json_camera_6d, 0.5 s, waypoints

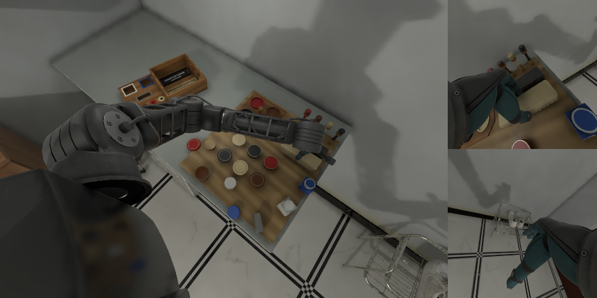R 342 645 320, 0 44 90, 95 -28 14, 96, tips 15 -12 123, 21 106 124, 4 106 125, -13 107 122. L 284 12 729, -7 52 85, -62 64 -45, 24, tips 15 -19 124, 15 -74 126, 6 -44 70, -10 -40 61. Base. Head 72 64. Camera 1499, 0 -44 -90
{"right": {"position": [0.342, 0.645, 0.320], "rotation": [-0.311, -0.854, 0.416, 0.950, -0.280, 0.136], "gripper": 0.096, "thumb": [0.015, -0.012, 0.123], "index": [0.021, 0.106, 0.124], "middle": [0.004, 0.106, 0.125], "ring": [-0.013, 0.107, 0.122]}, "left": {"position": [0.284, 0.012, 0.729], "rotation": [0.779, 0.561, -0.278, -0.622, 0.641, -0.450], "gripper": 0.024, "thumb": [0.015, -0.019, 0.124], "index": [0.015, -0.074, 0.126], "middle": [0.006, -0.044, 0.070], "ring": [-0.010, -0.040, 0.061]}, "base": [0.000, 0.000, 0.000], "head": [1.255, 1.117]}

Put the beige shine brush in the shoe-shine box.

{"right": {"position": [0.342, 0.645, 0.320], "rotation": [-0.311, -0.854, 0.416, 0.950, -0.280, 0.136], "gripper": 0.096, "thumb": [0.015, -0.012, 0.123], "index": [0.021, 0.106, 0.124], "middle": [0.004, 0.106, 0.125], "ring": [-0.013, 0.107, 0.122]}, "left": {"position": [0.245, -0.092, 0.705], "rotation": [0.921, 0.352, -0.165, -0.385, 0.772, -0.506], "gripper": 0.010, "thumb": [0.017, -0.040, 0.120], "index": [0.018, -0.053, 0.120], "middle": [0.006, -0.044, 0.065], "ring": [-0.010, -0.041, 0.057]}, "base": [0.000, 0.000, 0.000], "head": [1.253, 1.117]}
